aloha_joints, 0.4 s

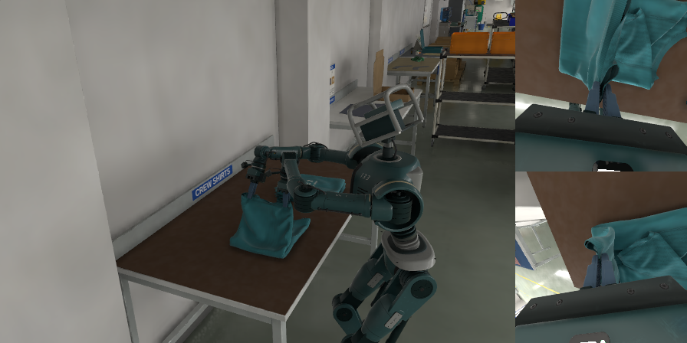R joints 76 53 -66 88 -88 75 58, 567 -243 999, 30 41 -86, -36 -79 -49, 4. L joints 91 -12 -81 73 -96 97 59, 409 -157 998, 8 -3 -100, -43 -90 -1, 8. Torso joints 379. Base. Camera 463 1561 1829, 3 -93 -37, -100 -2 -5
[1.580, -0.215, -1.412, 1.275, -1.684, 1.685, 1.031, 0.07, 1.333, 0.929, -1.148, 1.535, -1.530, 1.304, 1.006, 0.04, 0.379, 0.000, 0.000, 0.000]

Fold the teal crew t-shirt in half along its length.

[1.579, -0.208, -1.412, 1.283, -1.683, 1.686, 1.031, 0.07, 1.334, 0.924, -1.149, 1.535, -1.532, 1.303, 1.010, 0.00, 0.379, -0.001, -0.001, 0.000]
